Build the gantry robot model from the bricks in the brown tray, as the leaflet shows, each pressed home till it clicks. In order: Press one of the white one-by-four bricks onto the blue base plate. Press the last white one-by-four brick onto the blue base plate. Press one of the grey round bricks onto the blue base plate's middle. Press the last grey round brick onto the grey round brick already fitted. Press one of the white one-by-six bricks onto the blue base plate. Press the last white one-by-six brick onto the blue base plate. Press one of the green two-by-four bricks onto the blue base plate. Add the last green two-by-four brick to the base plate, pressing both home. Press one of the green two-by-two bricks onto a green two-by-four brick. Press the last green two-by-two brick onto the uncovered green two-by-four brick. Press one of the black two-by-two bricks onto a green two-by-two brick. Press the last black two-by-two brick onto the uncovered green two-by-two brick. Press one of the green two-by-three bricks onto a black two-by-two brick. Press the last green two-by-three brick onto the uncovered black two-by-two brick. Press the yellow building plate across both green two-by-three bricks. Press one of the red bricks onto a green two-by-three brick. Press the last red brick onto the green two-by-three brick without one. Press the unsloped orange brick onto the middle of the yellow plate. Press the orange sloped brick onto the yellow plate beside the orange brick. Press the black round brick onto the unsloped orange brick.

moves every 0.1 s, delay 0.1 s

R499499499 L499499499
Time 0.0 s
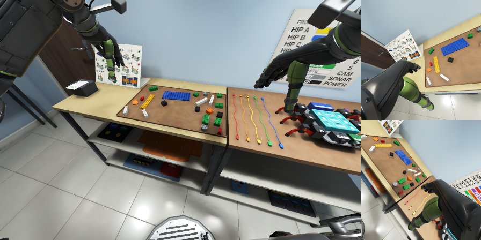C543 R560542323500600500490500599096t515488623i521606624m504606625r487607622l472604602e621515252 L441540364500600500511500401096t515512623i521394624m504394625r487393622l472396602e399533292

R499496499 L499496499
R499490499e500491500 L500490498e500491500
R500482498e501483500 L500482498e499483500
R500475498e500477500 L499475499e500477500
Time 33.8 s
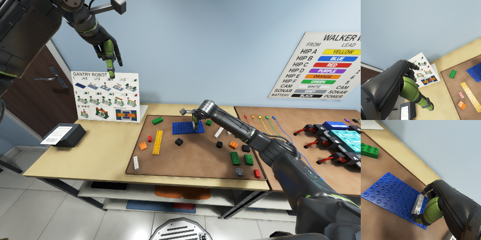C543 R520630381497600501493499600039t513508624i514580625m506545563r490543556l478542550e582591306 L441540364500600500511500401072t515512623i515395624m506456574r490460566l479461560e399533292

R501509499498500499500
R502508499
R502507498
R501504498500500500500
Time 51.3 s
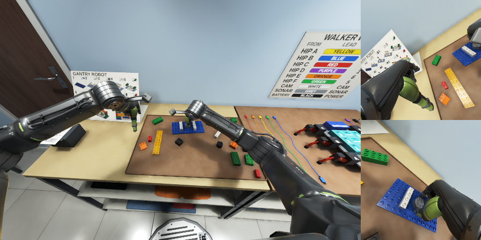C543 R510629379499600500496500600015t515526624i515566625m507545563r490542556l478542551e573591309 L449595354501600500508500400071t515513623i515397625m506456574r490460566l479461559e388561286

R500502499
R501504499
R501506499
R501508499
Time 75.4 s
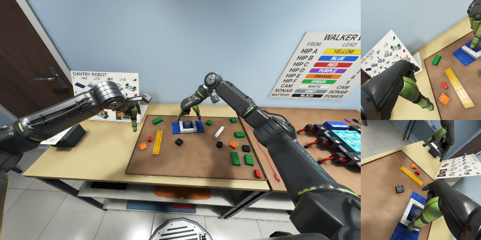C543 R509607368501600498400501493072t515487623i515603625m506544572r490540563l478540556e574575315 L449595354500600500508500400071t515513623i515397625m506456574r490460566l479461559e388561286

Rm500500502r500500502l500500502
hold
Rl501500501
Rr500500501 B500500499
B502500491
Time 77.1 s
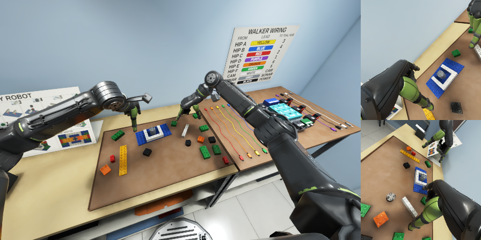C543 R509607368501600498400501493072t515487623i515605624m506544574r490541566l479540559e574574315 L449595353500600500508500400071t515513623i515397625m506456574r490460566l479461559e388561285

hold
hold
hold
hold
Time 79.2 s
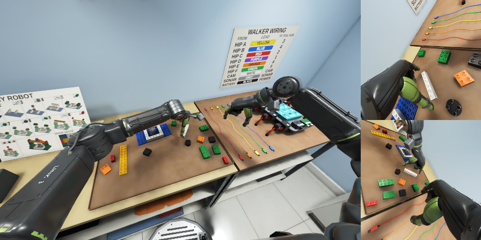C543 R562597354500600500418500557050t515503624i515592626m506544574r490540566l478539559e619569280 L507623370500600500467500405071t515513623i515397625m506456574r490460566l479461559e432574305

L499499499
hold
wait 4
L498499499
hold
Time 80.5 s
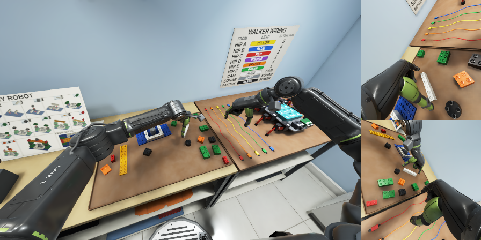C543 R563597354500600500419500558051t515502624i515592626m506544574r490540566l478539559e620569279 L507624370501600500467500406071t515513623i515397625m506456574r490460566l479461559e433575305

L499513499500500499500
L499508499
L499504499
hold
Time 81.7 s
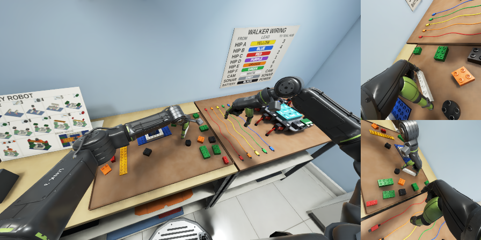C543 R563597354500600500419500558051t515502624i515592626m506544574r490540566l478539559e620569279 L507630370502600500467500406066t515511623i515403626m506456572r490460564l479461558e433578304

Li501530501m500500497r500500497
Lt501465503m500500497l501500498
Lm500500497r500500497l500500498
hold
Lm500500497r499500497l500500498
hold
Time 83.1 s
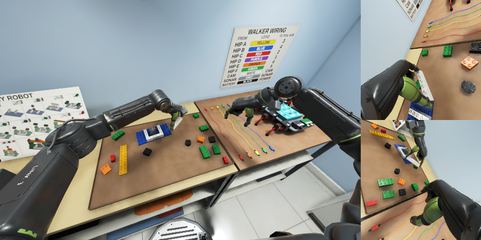C543 R563596354500600500419500558051t515502624i515592626m506544574r490540566l478539559e620569279 L492614372500600499446499416065t515509624i515403626m506455562r490459557l478459551e421569304

L437493508499528500500e476503490
L439506507499528500500e486506493
L444516506500526499500e495507497
L456525505500520499500
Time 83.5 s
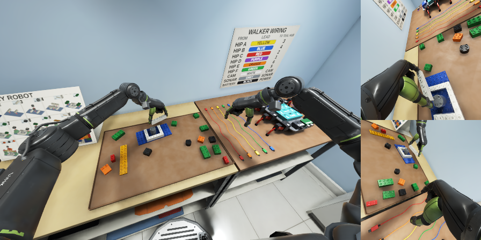C543 R563596354500600500419500558051t515502624i515592626m506544574r490540566l478539559e620569279 L467613376501600498417499444065t515509624i515403626m506455562r490457556l478458551e410569300

L472529502500514500500
L486526500500508501500
R500499499 L494518499
L498508499
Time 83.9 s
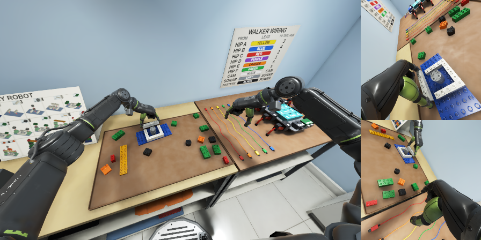C543 R563596354500600500419500558051t515502624i515592626m506544574r490540566l478539559e620569279 L456624377501600498409500459065t515509624i515403626m506455562r490457556l478458551e412574299

hold
hold
hold
L500500497
L501501496
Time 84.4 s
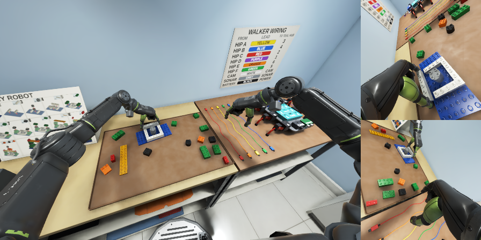C543 R563596354500600500419500558051t515502624i515592626m506544574r490540566l478539559e620569279 L456626378501600498409500459065t515509624i515403626m506455562r490457556l478458551e412575299

L501502495501500500500
L502502495
L501502496t499466503i502531502
L500501498
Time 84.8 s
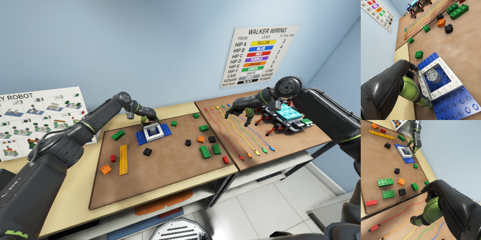C543 R563596354500600500419500558051t515502624i515592626m506544574r490540566l478539559e620569279 L457627376500600499409500459065t515509624i515403626m506455562r490457556l478458551e411576298

L499501498
L500500497
L499500497t503466503
hold
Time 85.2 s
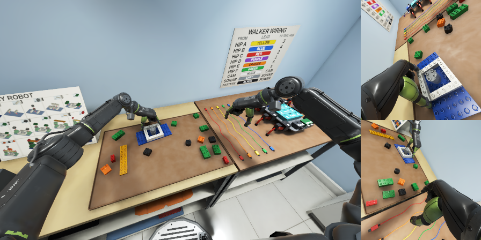C543 R563596354500600500419500558051t515502624i515592626m506544574r490540566l478539559e620569279 L457627376500600499409500459065t512508624i516402626m506455562r490457556l478458551e410576298

L499501499
L500501499
hold
L499501498
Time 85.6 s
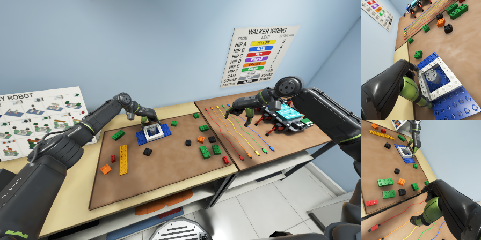C543 R563596354500600500419500558051t515502624i515592626m506544574r490540566l478539559e620569279 L457627376500600499409500459065t513509624i516402626m506455562r490457556l478458551e411576298

L499502499t504466503
L499503499
L499506499
L499508499
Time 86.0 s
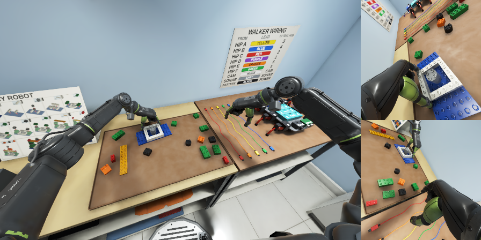C543 R563596354500600500419500558051t515502624i515592626m506544574r490540566l478539559e620569280 L457627376500600499409500459065t514509624i515402626m506455562r490457556l478458551e411576298

L499510499499500501500
L499511499
L499513499
L498511500
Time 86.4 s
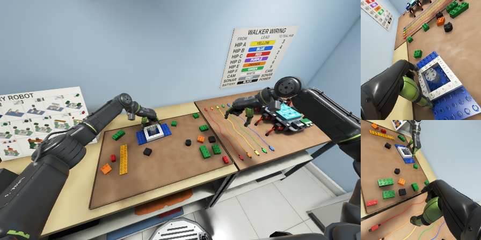C543 R563596354500600500419500558051t515502624i515592626m506544574r490540566l478539559e620569280 L457629377500600499409499459065t516509624i516402626m506455562r490457556l478458551e412577299

L498511500t500466503i501532501
L498511500499500501500
L498511499
L498510497
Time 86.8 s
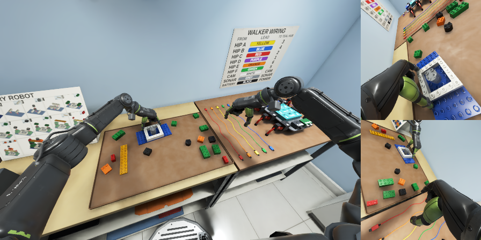C542 R563596354500600500419500558051t515502624i515592626m506544574r490540566l478539559e620569281 L457629378500600499409499459066t516511624i516405627m506455562r490457556l478458551e413577300

L498505496
L498501497500500500500
L498501498
R499498498
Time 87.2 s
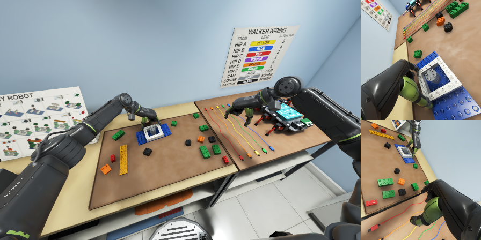C543 R563597354500600499419500558051t515502624i515592626m506544574r490540566l478539559e620569280 L457628376500600499409499459065t515510624i516404626m506455562r490457556l478458551e412577299

L499501497
hold
hold
R496501497500502500500 L499500499t502475504i501523502
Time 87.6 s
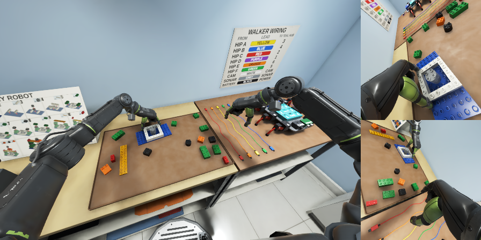C543 R563596354500600500419500558051t515502624i515592626m506544574r490540566l478539559e620569279 L457628376500600499409499459065t515510624i515404626m506455562r490457556l478458551e411577298

R493503495500504500500 L499498499t500492502i500508501
R489506493500506500500 Lt500501500i500499500
R486509491500508500500 L499496499t500503499i500497499
R482512489500510499500 L500491499t500503499i500497499
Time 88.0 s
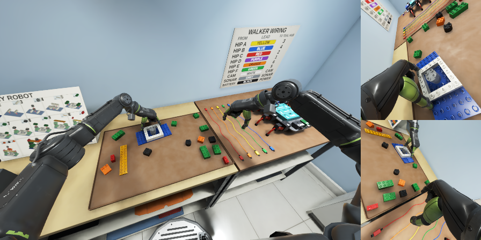C543 R560599352500600499423500564051t515502624i515592626m506544574r490540566l478539559e621569278 L457628376500600498409499459068t515512623i515401626m506455562r490457556l478458551e411577298

R479515487500512499500 L498487498500499500500
R475519485500514500500 L487484495500496500500i500496499m500501503r500501502l500501501
R473521484500515500500 L474483492501491499500t500490502i499505500m500501512r500503510l501503509
R472522483500516500500 L460487488501486499500e462495479
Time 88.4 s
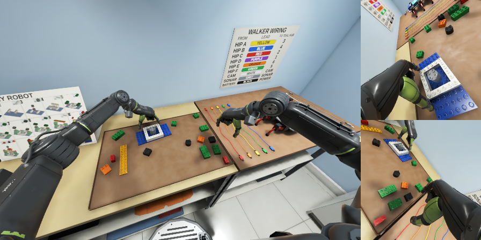C543 R551606347500600500436500577051t515502624i515592626m506544574r490540566l478539559e621571277 L453623375499600499410499456071t515513623i515398625m506456564r490458557l478459551e408575297

R472521483500516500500 L451494484500483500500t500491501i500506500r500501507e459497472
R473521484500516500500 L447496483500481500500t500495500i500504500e460496469
R474520485500515500500 L447497483501481500500t500496500
R478517487501513500500 L449498483501482500500i500504500
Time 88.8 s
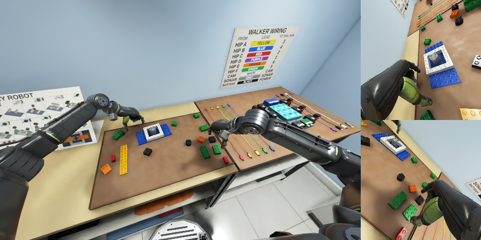C543 R539616340500600500456500590051t515502624i515592626m506544574r490540566l478539559e618577280 L433620369500600500425500434055t515502624i515407625m506456574r490460566l479461560e391574286

R482514489501511500500 L453499484500483499500t501488501i501513501m500500498r500500498l500500499
R486511492500509500500 L460499487500486499500t500495500i500504500m500500499r500499500l501500500
R489510493500507500500e489510508 L468501490500489500500t500500499i500497500m500500501r500500501l500500501
R493508495500505499500 L482505494500494501500t500504499m500500501l500500501
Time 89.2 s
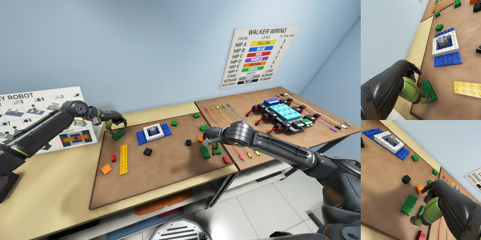C543 R532622336499600500470500595051t515502624i515592626m506544574r490540566l478539559e611585285 L414620364501600500442501418043t515494625i515415626m506456573r490460565l479461559e380573273

R495505496500503499500 L494508497t500503500m500500501
R498503498500501500500 L501505499500500500500
hold
R501499499 L501499499
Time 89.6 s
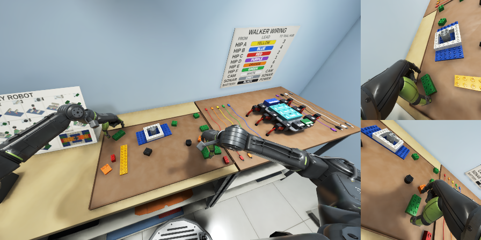C543 R530624335500600500474500597051t515502624i515592626m506544574r490540566l478539559e609588286 L411623362501600500445501416050t515498624i515409626m506456574r490460566l479461560e378573270

hold
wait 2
L501499500
hold
hold
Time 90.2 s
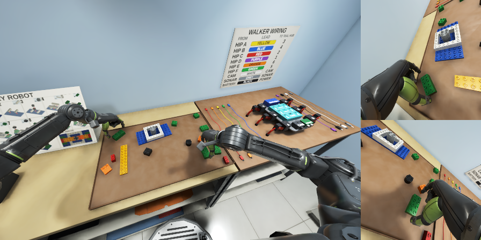C543 R530624335500600500474500596051t515502624i515592626m506544574r490540566l478539559e609588286 L411623363501600500445501416050t515498625i515409626m506456574r490460566l479461560e378573270

L501498499
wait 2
R500504500 L501504499
R499510500500500501500 L501509499
R499513500 L501513499
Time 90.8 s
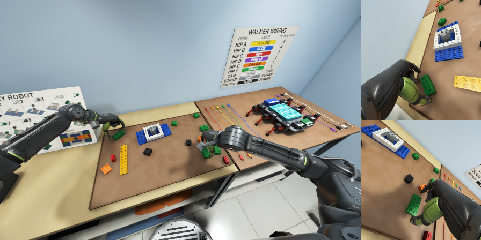C543 R530625335500600500474500596051t515502624i515592626m506544574r490540566l478539559e609588286 L412624363501600500445501416050t515498625i515409626m506456574r490460566l479461560e378573271

R500512500t500506500i500496500 L500512499t500496500i500504500
R501509499 L500509499
R501506499t500506500i500496500 L501505499t500496500i500504500
R501503499t500505500i500496500 L501502499t500496500i500504500
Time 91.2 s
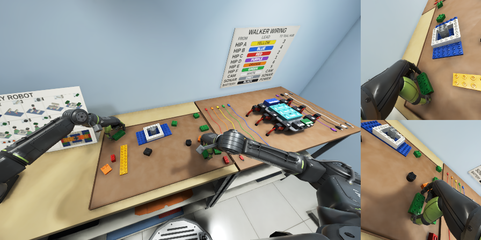C543 R530630335499600500474500596045t515507624i515588626m506544574r490540566l478539559e609590285 L412629363501600500445501416045t515495625i515412626m506456574r490460566l479461560e379576270

Rt500505500i500496500 Lt500496500i500504500
Rt500505500i500496500 Lt500496500i500504500
Rt500505500i500495500 Lt500501500i500499500
Rt501517499i501483499m500500497r500500498l500500498 Lt500490500i501511500m500500499r500500499l500500499
Rt502528496i503471496r500500497l501500497 Lt501477497i502523497m500500497r500500497l501500497
R500498500t502532494i503468494m500500497 Lt502468494i503532493
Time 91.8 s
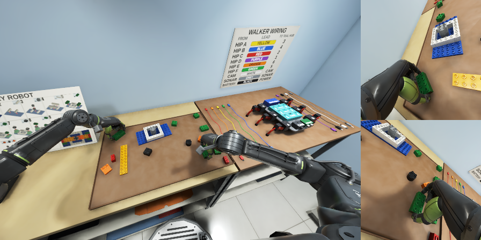C543 R530631335499600500474500596039t515511624i515585625m506544574r490540565l478539559e609590284 L412630363501600500445501416041t515492625i515416626m506456574r490460566l479461560e379576270

R498493501t502533493i503468493m500500497r500500497l501501497 Lm500500497r500500497l501500497
R494485504t503533493m500500497r500500497 Lt502467493i503532492m500500497r500500497l501500497
R486477509500499500500m500500497l500500498 Li503532493m500500497r500500497
R477472516500498500500m500500497r500500497l500500498 Lm500500497r500500497l500500498
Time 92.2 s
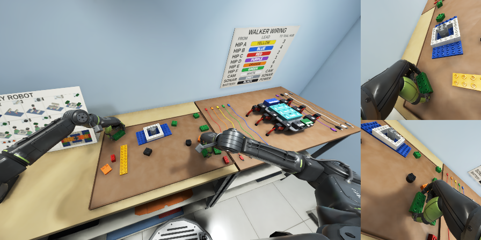C543 R528628336499600500474499596037t514512625i514584625m506544569r490540561l479540555e607590286 L412630363501600500445501416038t515490624i515418625m506456570r490460562l479461556e379576271

R467476524500497500500 Lm500500497r500500497l500500498
R459484531500496500500i504468494m500500497r500501497l500501498
R455491534500496500500 Lm500500497r500499498l500499498
R454495534501496500500t502532493m500500497l500501498
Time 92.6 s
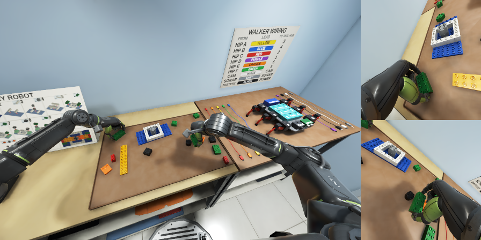C543 R515619347499600500470500595037t515512625i514584625m506544566r490540558l479540553e594590299 L412630363501600500445501416038t515490624i515418625m506456567r491460559l479461553e379576270

R454498534501496500500m500501498r499501499e453494525
R454500534501496500500e453492522 Lt503467494m500499498r499499499l500499499
R456502534501497500500e453493517
R459505532501497501500r500501499l500501500e455494513 L501499499
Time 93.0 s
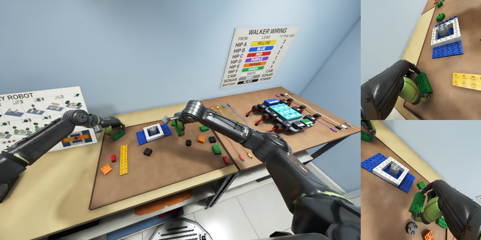C543 R495618361500600499464501593038t515512625i515584625m506545563r490542557l478541551e573588310 L412630363501600500445501416038t515490624i515418625m506456564r490459558l479460552e379576270

R467511526501497501500 Lr500499499l500499499
R477516518
R488516510502499501500
R495513505
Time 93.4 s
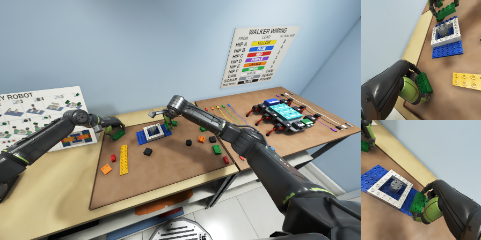C543 R480623373500600499460501592038t515512625i515584625m506545563r490542556l478542551e557586314 L412630362501600500445501416038t515490624i515418625m506455563r490458556l478458551e380576270

R499508502
hold
hold
hold
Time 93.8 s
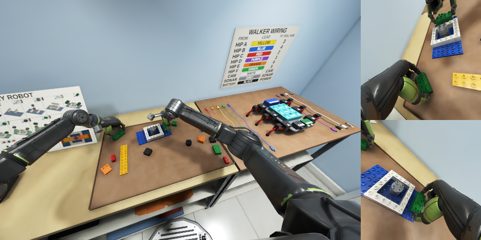C543 R478627374499600500460499591038t515512625i515584625m506545563r490543556l478542551e555588313 L412630362501600500445501416039t515490624i515418625m506455563r490458556l478458551e380576270

hold
hold
R502499499
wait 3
R502501500499500500500
R502503501
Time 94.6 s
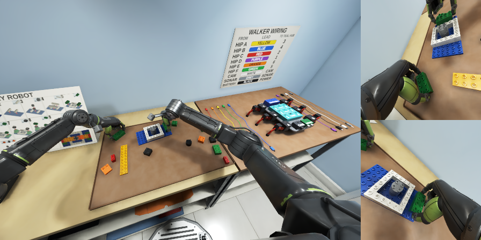C543 R479627374499600500460499592038t515512625i515584625m506545563r490543556l478542551e555588313 L412630362501600500445501416038t515490624i515418625m506455563r490458556l478458551e380576270

R501503500
R500502499
R500501499
hold
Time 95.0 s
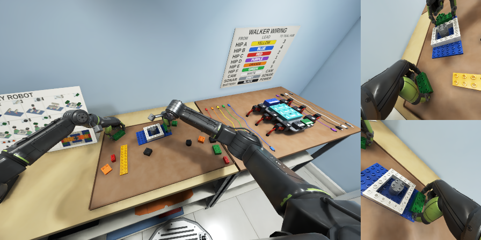C543 R479629375499600500460500592038t515512625i515584625m506545563r490543556l478542551e555588313 L412630362501600500445501416039t515490624i515418625m506455563r490458556l478458551e380576270

hold
R501500498
R502500499
hold
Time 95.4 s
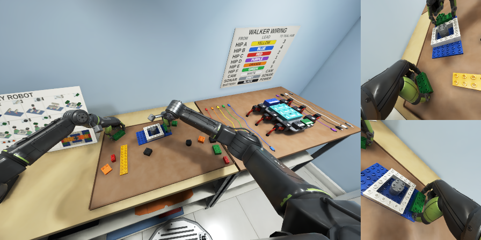C543 R479629375499600500460500592038t515512625i515584625m506545563r490543556l478542551e555589313 L412630362501600500445501416039t515490624i515418625m506455563r490458556l478458551e380576270

R502500500
R502501501
R502501500
R501502499
